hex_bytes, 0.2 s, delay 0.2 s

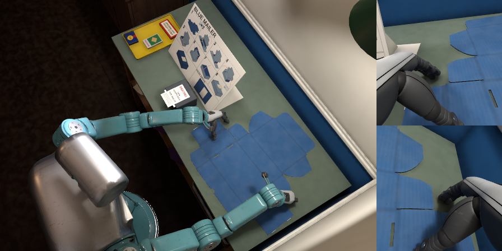R 395 1385 249, -11 99 9, 99 11 -2, 96, tips 15 -8 124, 21 102 125, 4 103 125. L 164 1382 562, 35 87 -35, -57 -10 -82, 94, tips 15 8 124, 21 -100 126, 5 -102 125. Base. Camera 1407, 1 92 39, 100 -1 0

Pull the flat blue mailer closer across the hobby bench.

73E6ED8178037FA8240008008008008008008007FC7F38057969077EF7E67FE819022800800800800800800800800800800800800
